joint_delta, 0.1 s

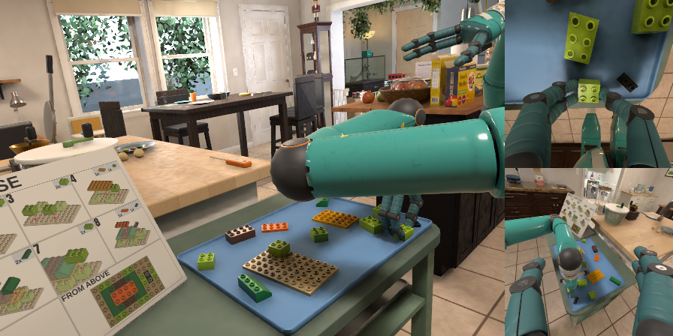R joints 97 38 -4 134 78 -91 112, 389 20 1173, 36 86 -37, 93 -31 18, 126, tips 0 -75 146, 12 74 147, -12 74 147. L joints 94 60 -59 130 -92 98 2, 379 130 830, -1 3 -100, 2 -100 -3, 28, tips 0 23 146, 12 -23 147, -12 -22 147. Torso joints 371. Base. Camera -44 749 1182, 82 -50 -27, -54 -83 -10

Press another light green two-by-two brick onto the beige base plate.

L500500500500499500500483t500475487i500519492m500519492
